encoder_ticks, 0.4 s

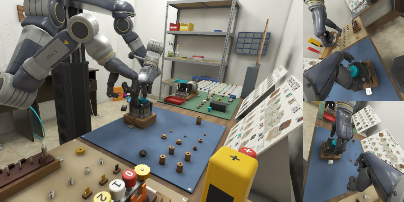R joints 61 36 -62 117 59 -94 -24, 407 -163 153, 0 0 -100, 58 81 0, 23, tips 16 21 106, 17 74 108, 6 44 74, -10 40 66, -21 39 60. L joints 35 36 -73 110 52 -82 -21, 366 -11 106, 0 0 -100, -22 98 0, 85, tips 15 3 124, 24 -97 125, 6 -96 125, -10 -41 66, -21 -39 60. Torso joints 620. Base. Camera 764 -585 332, -49 82 -32, 85 53 6
2743,2460,1343,3374,2723,976,1774,23,16,21,106,17,74,108,6,44,74,-10,40,66,-21,39,60,2441,2456,1218,3303,2643,1116,1809,85,15,3,124,24,-97,125,6,-96,125,-10,-41,66,-21,-39,60,620,0,0,2048

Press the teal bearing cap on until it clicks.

2743,2460,1343,3374,2723,976,1774,23,16,21,106,16,74,107,6,44,74,-10,40,65,-21,39,59,2459,2424,1198,3314,2589,1127,1837,84,15,3,124,24,-97,125,6,-97,125,-10,-41,65,-21,-39,60,620,0,0,2048
